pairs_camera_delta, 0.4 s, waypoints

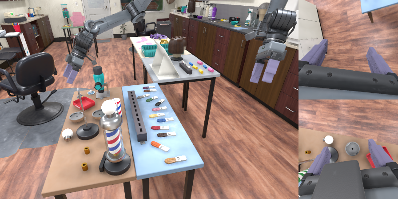R -425 -113 963, -47 87 15, -53 -41 75, 94. L 401 -73 662, -26 96 12, 15 -8 99, 94. Camera 641, -2 -87 -50

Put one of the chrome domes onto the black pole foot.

R: position x=+2 y=+62 z=+37 rotation rx=+0.0 ry=-0.1 rz=+0.2 | L: position x=+0 y=+4 z=+2 rotation rx=+0.1 ry=+0.0 rz=+0.0
